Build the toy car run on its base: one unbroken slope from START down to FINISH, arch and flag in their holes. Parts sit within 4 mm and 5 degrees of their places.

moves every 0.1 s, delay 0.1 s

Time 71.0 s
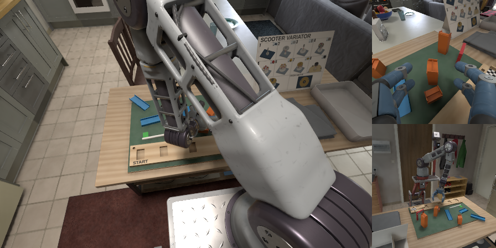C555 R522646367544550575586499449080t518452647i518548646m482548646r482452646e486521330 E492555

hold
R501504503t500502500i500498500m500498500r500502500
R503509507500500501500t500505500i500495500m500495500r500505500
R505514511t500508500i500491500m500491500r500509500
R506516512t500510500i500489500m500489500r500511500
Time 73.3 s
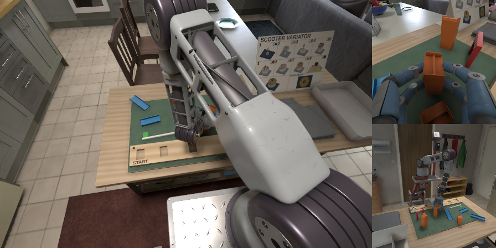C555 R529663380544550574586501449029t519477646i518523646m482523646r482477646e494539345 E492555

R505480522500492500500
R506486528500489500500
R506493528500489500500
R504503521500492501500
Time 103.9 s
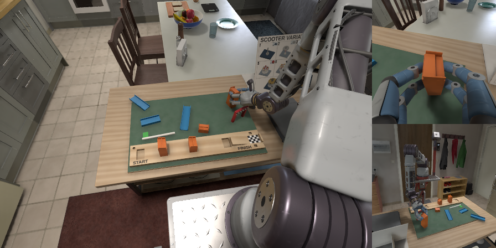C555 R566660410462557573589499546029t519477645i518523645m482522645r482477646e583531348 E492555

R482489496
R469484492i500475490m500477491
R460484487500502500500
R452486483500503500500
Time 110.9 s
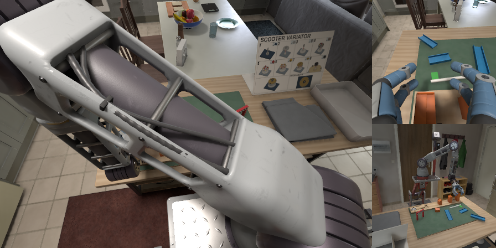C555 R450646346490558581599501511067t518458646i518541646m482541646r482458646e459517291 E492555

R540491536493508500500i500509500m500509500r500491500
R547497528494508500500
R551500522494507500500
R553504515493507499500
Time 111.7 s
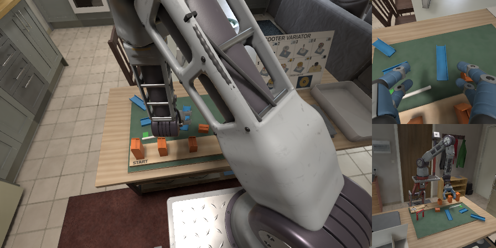C555 R491647364506573569600501490088t518448646i518551646m482552646r482448647e487506319 E492555

R553517499
R549520498
R544521499
R532521500499500500500
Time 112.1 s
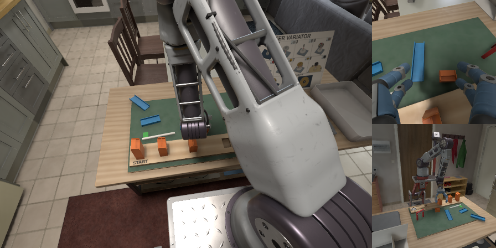C555 R513655364508574567599501488088t518448646i518551646m482552646r482448647e499514334 E492555

R521518502
R509511502
hold
R500500500
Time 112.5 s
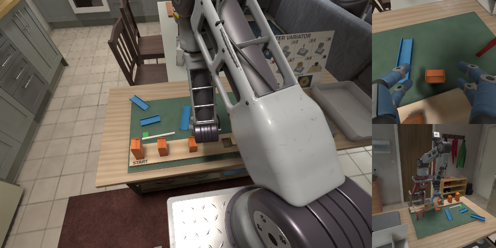C555 R521661365508574566599500488088t518448646i518551646m482552646r482448647e507522344 E492555

hold
Rt500505500i500497500m500498500r500502500
R501504502t500509500i500494500m500494500r500505500
R502508504t500512500i500490500m500491500r500509500
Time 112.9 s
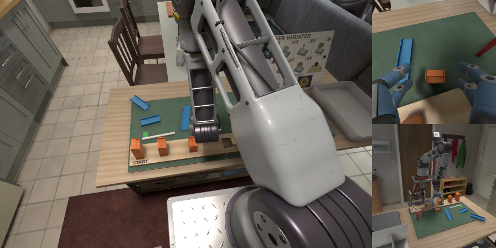C555 R521661365508574567599500488084t518450647i518550646m482551646r482449647e507522344 E492555

R502512506t500509500i500489500m500489500r500511500
R501513507501500499500i500488500m500488500r500512500
R501513507t500503500i500488500m500488500r500512500
R501512506t500505500i500490500m500489500r500512500
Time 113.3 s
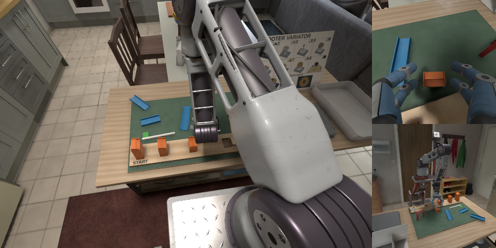C555 R522666367509574567599500488061t518461647i518538646m482538646r482461647e507527346 E492555

R502511505t500508500i500495500m500495500r500505500
R501510503t500505500i500496500m500496500r500505500
R501507503t500505500m500501500r500499500
R500505502i500496499m500495499r500505499
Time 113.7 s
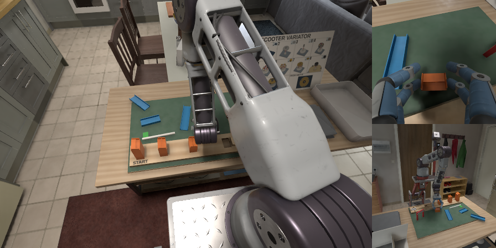C555 R522670369508574567599500488047t518468647i518530646m482532646r482467647e508532349 E492555

R500504501t500510497i500485496m500483496r500517496
R500502501t500517494i500475491m500472491r500529491
Rt500517495i500476492m500470491r500530491
Rt500493503i500512504m500498501r500502501
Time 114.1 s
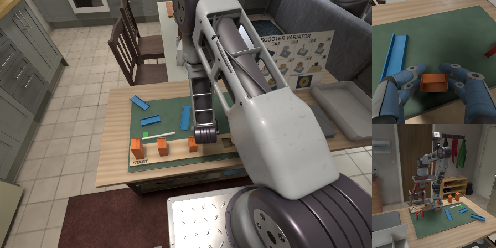C555 R522671370509574567599500488015t518481643i518512641m482530646r482469646e508533349 E492555

Rr500502501
Rr500503501
R501499500r500505500
R504490497500501500500m500496500
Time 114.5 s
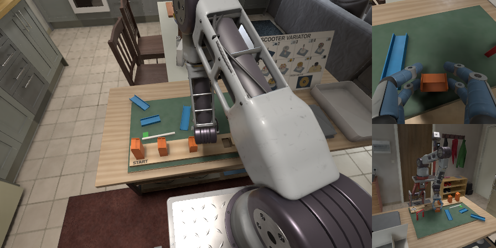C555 R522671370508574567599500488040t518471647i518527646m482532647r482468647e508533349 E492555

R508481494500503500500m500495500r500506499
R510480491500508500500r500506499
R511485490500514500500m500493499
R511489490500518500500r500507499
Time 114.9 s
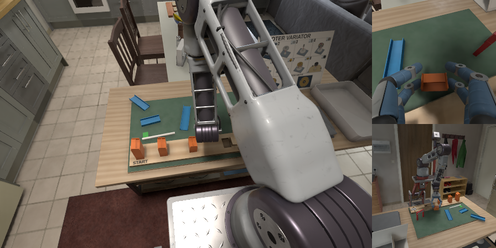C555 R526665367514574566598500480042t518471647i518529647m482532648r482468647e509527347 E492555

R512491490500520500500m500492498
R511493491500520500500r500508498
R511494491500520500500m500492498
R511495491500520499500m500491498r500509498
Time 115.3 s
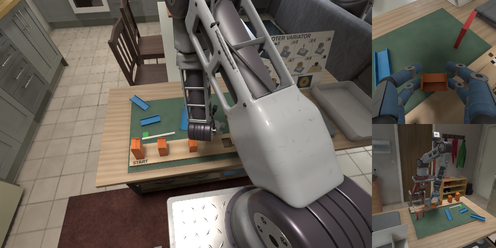C555 R531661363531574560588500453042t518471647i518529647m482532647r482469647e504522342 E492555

R511495490500519499500
R511496490500519500500r500510498
R512496490500520500500m500490498
R512497491500520500500
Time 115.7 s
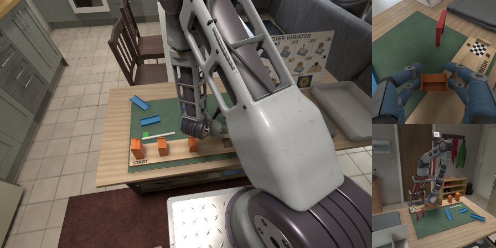C555 R536659358547574548572501430042t518471647i518529647m482531647r482469647e501519339 E492555

R512497491500519500500m500489498r500511498
R512498491500519499500m500489497r500511497
R512498490500520499500m500488497r500512497
R512499491500520500500
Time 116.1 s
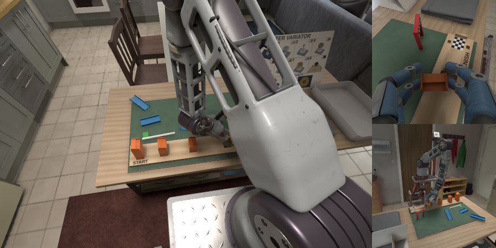C555 R542658354559574533549501413042t518471647i518529647m482531647r482469647e502517338 E492555

R513501490500519500500m500488497
R513503491500518500500m500487497r500513497
R512505490500517500500
R511511492499512500500
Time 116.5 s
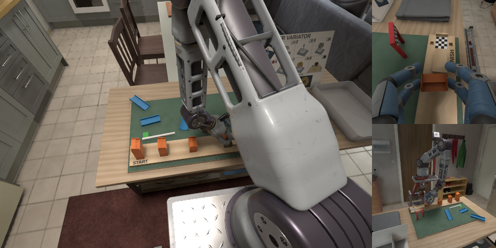C555 R547659349565574516523501403042t518471647i518529647m482531647r482469647e505517340 E492555

R508515494499507500500m500486497r500514497
R505511497
Rm500485497r500515497
R500500500
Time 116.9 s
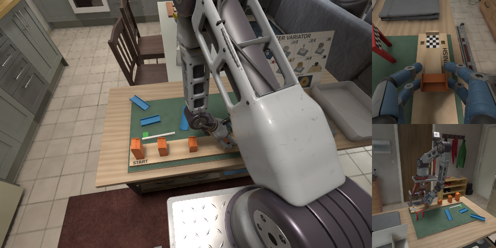C555 R550663347566574510514500401042t518471647i518529647m482531647r482469647e507522344 E492555

hold
Rm500484496r500516496
hold
R500501500
R500502501501500501500m500483496r500517496
R500504501501500502500
R501504501500500502500
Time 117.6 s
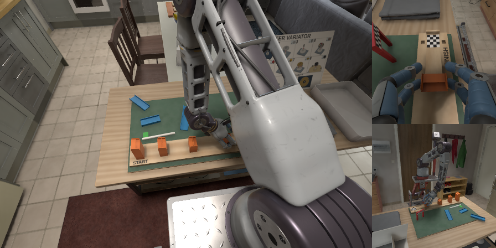C555 R550664347566575510514501401042t518471647i518529647m482531647r482469647e507522344 E492555

R501505501500499502500m500482496r500518496
R500505501
R500505500
R500505500m500481496r500519496
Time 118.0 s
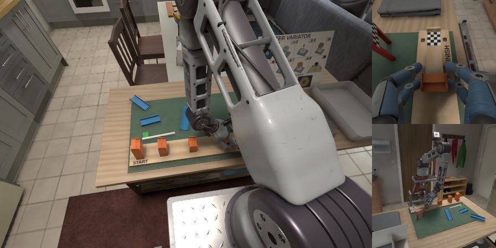C555 R550666348564576511515501401042t518471647i518529647m482531647r482469647e508524345 E492555

R500505500r500519495
R500505500m500481495
R500506500m500480495r500519495
R500506500
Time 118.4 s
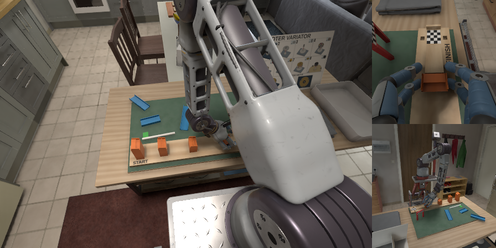C555 R550668348564576511515501401042t518471647i518529647m482531647r482470647e508526346 E492555

R500505500m500479495r500520495
R500503500
Rm500479494
R500501500m500478494
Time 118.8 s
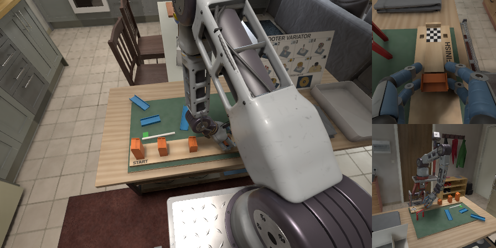C555 R550670347564576511515501401042t518471647i518529647m482531647r482469647e508528347 E492555

Rr500521494
hold
Rm500478494
Rt500497500i500504500m500481495r500518495
R500500500t500493500i500508500m500485496r500514496
R500499500t500490500i500510500m500490497r500510497
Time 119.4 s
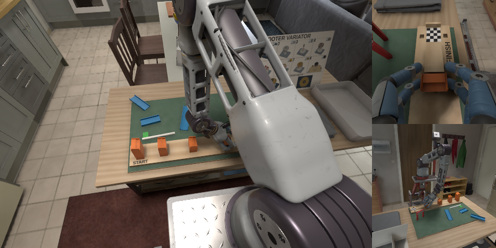C555 R550670347564576511515501401043t518470647i518529647m482531647r482469647e508528347 E492555

Rt500489500i500511500m500496498r500504497
R499498501t500489500i500512500m500502499r500499499
R497495501t500491500i500510500m500506500r500494500
R494491501t500494500i500507500m500508500r500491500
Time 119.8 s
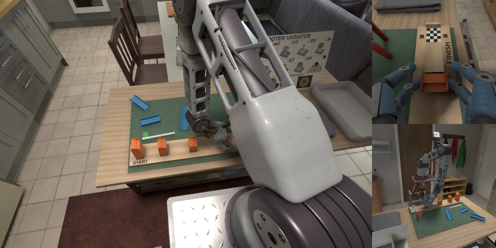C555 R550670347564576511515501401068t518458647i518541647m482532646r482468646e508527347 E492555

R492487501m500511501r500488501
R486484504500498500500m500511501r500489501
R477481510500493499500m500509501r500491501
R473483514500487498500m500505500r500495500
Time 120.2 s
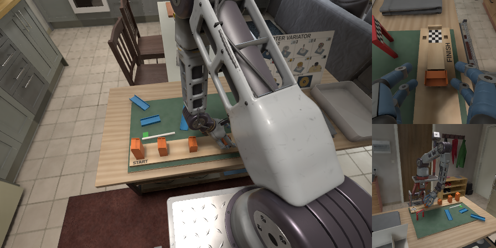C555 R546664348564576512516501401080t518452647i518548647m482543647r482457647e506522343 E492555

R475488514500484498500
R478493514501482498500
R479495514501481497500
R479497514501481498500
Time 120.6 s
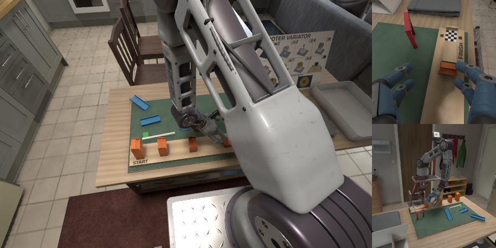C555 R536659355562574526537501407080t518452647i518548647m482548647r482452647e498518336 E492555

R480498515501482498500
R480498515502482498500
R480499516502481498500
R481499515502481499500
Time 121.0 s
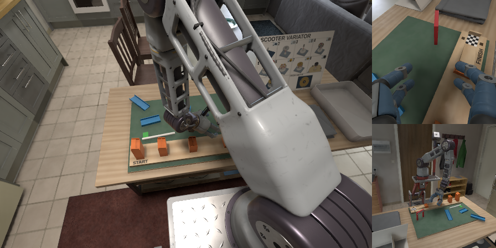C555 R527657361555571543561501421080t518452647i518548647m482548647r482452647e493518333 E492555

R481500516502481499500
R480500516502481499500
R480501516502481498500
R481501516502482499500
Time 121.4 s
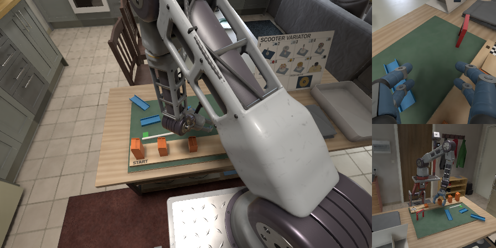C555 R518657368542569559580501440080t518452647i518548647m482548647r482452647e491519333 E492555

R481502516502482499500
R482503516502481499500
R482504516503481500500
R481505517503482500500
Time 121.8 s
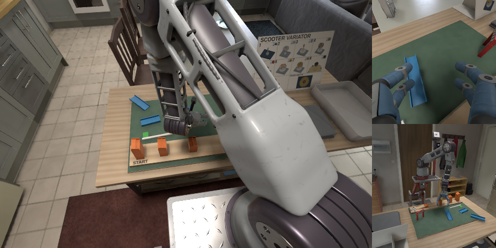C555 R509658375527566570593500464080t518452647i518548647m482548647r482452647e491522334 E492555

R480507518502483500500
R481511518502487500500
R486513515501492500500
R491512510
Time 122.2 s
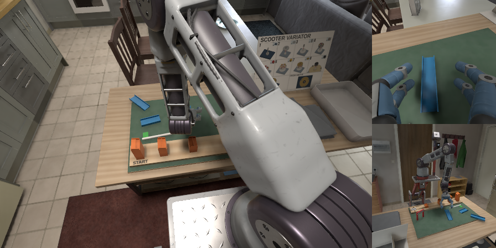C555 R501661383510564576599501487080t518452647i518548647m482548647r482452647e493526338 E492555

R496506505
hold
hold
hold
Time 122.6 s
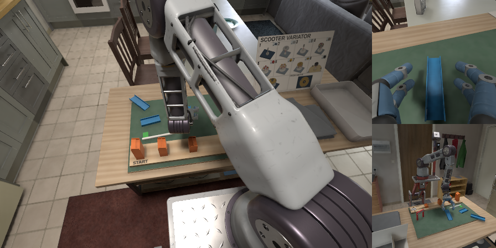C555 R498664386507564577599501490080t518452647i518548647m482548647r482452647e492529340 E492555

R501504501t500504500i500497500m500497500r500503500
R501509502t500507500i500493500m500494500r500507500
R501513504t500510500i500490500m500490500r500510500
R500513504t500510500i500489500m500489500r500511500
R500513504t500510500i500488500m500488500r500512500
